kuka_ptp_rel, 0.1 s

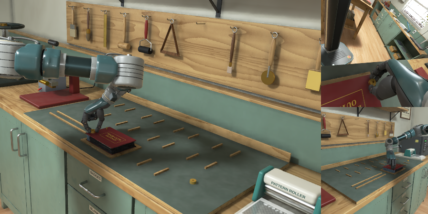R joints 80 66 -102 94 125 -66 -93, 439 -244 68, -1 1 -100, -30 96 1, 13, tips 15 33 124, 24 61 125, 6 62 125, -10 41 61, -21 40 55. Torso joints 710. Base. Camera -762 -842 612, 92 24 -31, 28 -96 6

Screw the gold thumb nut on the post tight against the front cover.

PTP_REL {A1 -0.39, A2 3.15, A3 -0.38, A4 4.02, A5 -3.72, A6 7.49, A7 10.89}
GRIP(0.0)
SET_ring({ring_x 0.0, ring_y 0.1, ring_z -1.7})
SET_little({little_x 0.0, little_y 0.6, little_z -1.2})
